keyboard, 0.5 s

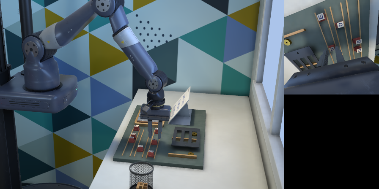R 61 728 1467, 0 100 0, -99 0 16, 25. Base. Camera 785, 1 36 93, 100 -2 0

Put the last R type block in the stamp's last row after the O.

> a1 f17
